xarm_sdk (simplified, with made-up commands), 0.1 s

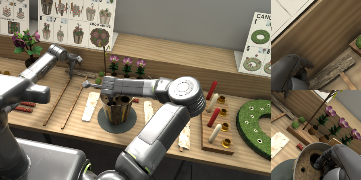R 493 -103 995, 0 0 -100, 100 5 0, 23, tips 16 20 124, 17 73 126, 7 44 66, -10 41 57, -22 41 52. L 716 171 924, 0 0 -100, -100 9 0, 72, tips 15 12 123, 15 -106 124, 6 -43 74, -10 -41 66, -21 -39 60. Base. Camera -176 -280 1796, 68 8 -73, 17 -98 6
right.set_servo_cartesian([492.8, -103.4, 994.6, 179.8, -0.1, 92.8])
right.set_gripper_position(204)
right.move_thumb(16.1, 20.2, 124.0)
right.move_index(16.7, 72.7, 125.8)
right.move_middle(6.8, 43.9, 65.8)
right.move_ring(-9.7, 41.5, 57.2)
right.move_little(-21.9, 40.9, 52.2)
left.set_servo_cartesian([715.8, 170.8, 923.5, -179.8, 0.0, -94.9])
left.set_gripper_position(634)
left.move_thumb(15.0, 12.2, 123.0)
left.move_index(15.4, -105.6, 123.8)
left.move_middle(6.2, -43.1, 73.9)
left.move_ring(-9.6, -40.6, 65.8)
left.move_little(-21.1, -38.8, 59.8)
base.move(0.0, 0.0, 0.0)

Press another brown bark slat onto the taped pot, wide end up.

right.set_servo_cartesian([493.0, -103.1, 994.7, 179.8, 0.0, 92.8])
right.set_gripper_position(220)
right.move_thumb(15.1, 18.7, 124.0)
right.move_index(14.8, 74.3, 124.9)
right.move_middle(5.8, 42.8, 72.8)
right.move_ring(-9.7, 40.5, 62.8)
right.move_little(-21.9, 39.9, 56.2)
left.set_servo_cartesian([715.9, 170.6, 923.5, -179.8, 0.0, -94.9])
left.move_thumb(14.8, 12.2, 123.1)
left.move_index(15.5, -105.7, 123.6)
left.move_middle(6.2, -43.3, 73.5)
left.move_ring(-9.6, -40.7, 65.4)
left.move_little(-20.9, -38.7, 59.8)
